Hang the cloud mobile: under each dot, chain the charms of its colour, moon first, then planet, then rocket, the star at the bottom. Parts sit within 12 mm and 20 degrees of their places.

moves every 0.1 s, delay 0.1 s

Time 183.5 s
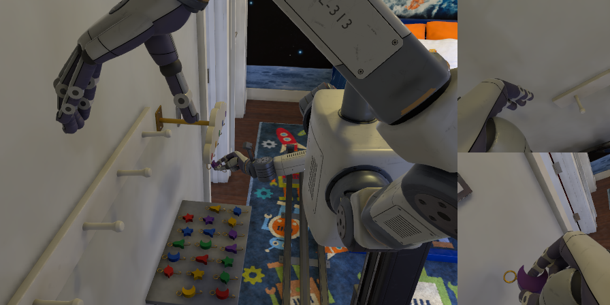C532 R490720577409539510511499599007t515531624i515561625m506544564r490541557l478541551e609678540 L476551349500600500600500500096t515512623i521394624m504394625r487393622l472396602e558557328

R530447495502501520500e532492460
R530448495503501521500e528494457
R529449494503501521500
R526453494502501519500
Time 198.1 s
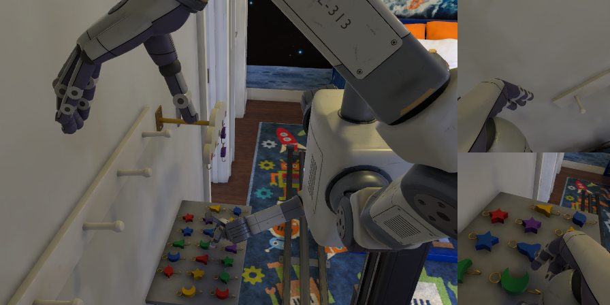C532 R485770526451587507515500599029t515516625i515577625m507544574r490540566l479539559e581702514 L476551349500600500600500500096t515512623i521394624m504394625r487393622l472396602e558557328

R491504501t500506500i500495500
R483509502
R481514503t500506500i500495500
R487516503t500505500i500495500
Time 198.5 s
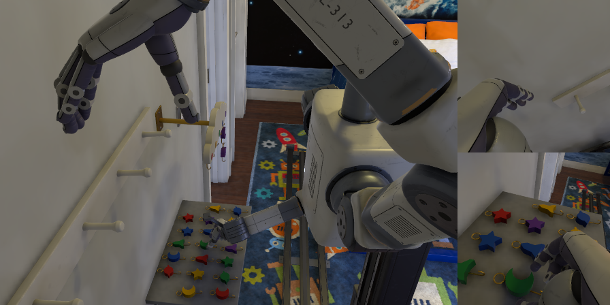C532 R482771527450587507515500599023t515520625i515573625m507544574r490540566l479539559e578703513 L477551349500600500600500500096t515512623i521394624m504394625r487393622l472396602e558557328

R492514502t500505500i500495500
R497508500t500505500i500495500
Rt500505500i500495500
Rt500505500i500495500
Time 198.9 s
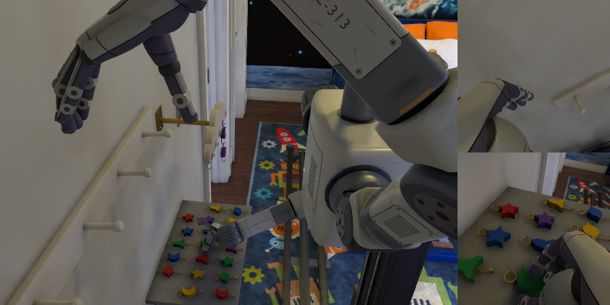C532 R478776528451587507515500599015t515526625i515568626m507544574r490540566l479539559e573704512 L476551349500600500600500500096t515512623i521394624m504394625r487393622l472396602e558557328

Rt500505500i500495500
Rt500506500i500495500
Rt500502499i500498499
Rt500506498i501494498m500500499r500500499
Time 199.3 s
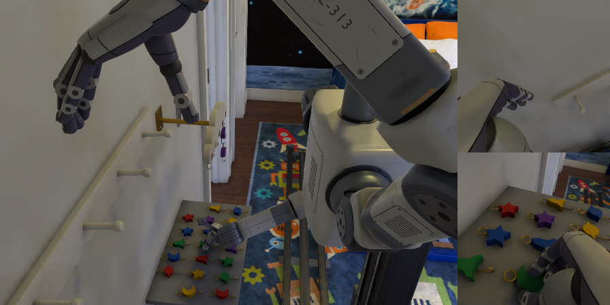C532 R478776528450587507515500599009t515530625i515564626m507544574r490540566l479539559e573704512 L476551349500600500600500500096t515512623i521394624m504394625r487393622l472396602e558557328

Rt501510497i502490497m500500497r500500497l500500497
R501495500t501512496i502488496
R504486500500499501500i501489497m500500497r500500497l501500497
R508473501501499504500t501512497i501489497m500500497r500500497l501501498
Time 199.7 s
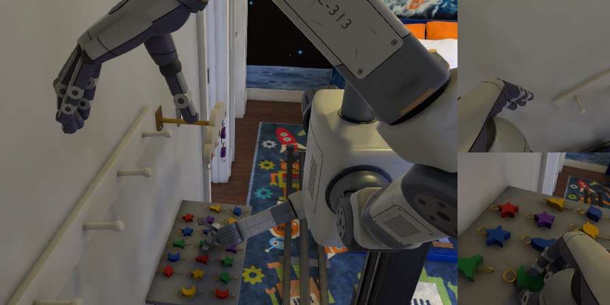C532 R478776527451587507515500599007t515532624i516562625m507544572r490540563l479539557e574704512 L476551349500600500600500500096t515512623i521394624m504394625r487393622l472396602e558557328

R514460503502500509500m500500497l501501498
R517451505502500514500m500500497r500500497l500500498
R519447506502500517500m500500497l500500498e541484514
R518446507503500519500i502488496m500500497r500501497l500500498
